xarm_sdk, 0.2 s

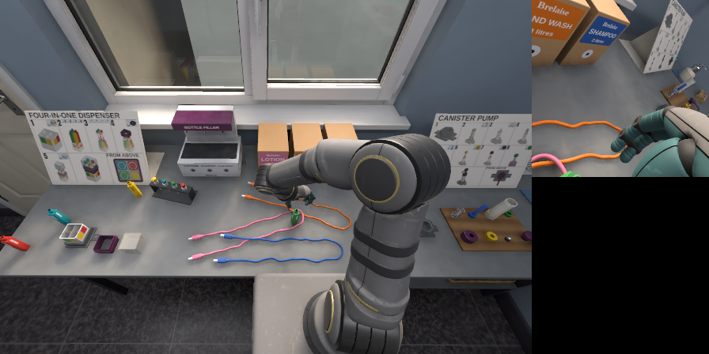R 393 56 148, 0 0 -100, 31 -95 0, 44, tips 13 11 104, 20 68 105, 5 68 106. Base. Head 0 52. Camera 15 159 772, 62 0 -79, 0 -100 0
arm.set_servo_cartesian([393.1, 55.5, 148.0, 179.9, -0.1, 18.0])
arm.set_gripper_position(464)
arm.move_thumb(12.7, 11.2, 104.2)
arm.move_index(19.7, 67.8, 104.8)
arm.move_middle(5.2, 67.8, 105.8)
base.move(0.0, 0.0, 0.0)
head.move(0.1, 52.0)

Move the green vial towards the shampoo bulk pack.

arm.set_servo_cartesian([394.1, 55.4, 143.4, 179.9, -0.1, 18.5])
arm.set_gripper_position(469)
arm.move_thumb(12.8, 10.9, 104.2)
arm.move_index(19.7, 67.2, 104.6)
arm.move_middle(5.2, 67.9, 105.8)
base.move(0.1, 0.1, 0.0)
